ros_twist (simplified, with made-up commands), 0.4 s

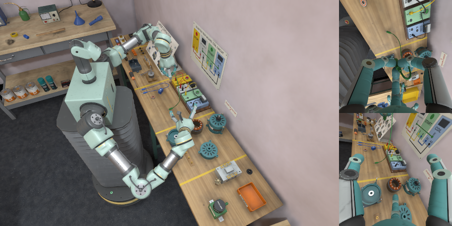R 503 -85 302, 15 93 -34, 97 -20 -11, 142, tips 0 -82 147, 71 41 147, -71 41 147. L 438 197 342, 16 -7 -98, 83 55 10, 8, tips 0 14 133, 6 -3 137, -13 -6 133. Base. Camera 370 -792 1220, 4 62 -78, 100 -7 0

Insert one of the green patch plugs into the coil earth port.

right_twist: {linear: {x: 0.000, y: 0.000, z: 0.000}, angular: {x: 0.00, y: 0.00, z: 0.00}}
right_gripper: {position: 0.142}
right_thumb: {thumb_x: 0.000, thumb_y: 0.000, thumb_z: 0.000}
right_index: {index_x: 0.000, index_y: 0.000, index_z: 0.000}
right_middle: {middle_x: 0.000, middle_y: 0.000, middle_z: 0.000}
left_twist: {linear: {x: 0.184, y: 0.014, z: -0.189}, angular: {x: -0.04, y: -0.03, z: 0.11}}
left_gripper: {position: 0.000}
left_thumb: {thumb_x: 0.000, thumb_y: 0.000, thumb_z: 0.000}
left_index: {index_x: 0.000, index_y: 0.000, index_z: 0.000}
left_middle: {middle_x: 0.000, middle_y: 0.000, middle_z: 0.000}
cmd_vel: {linear: {x: 0.000, y: 0.000}, angular: {z: 0.000}}
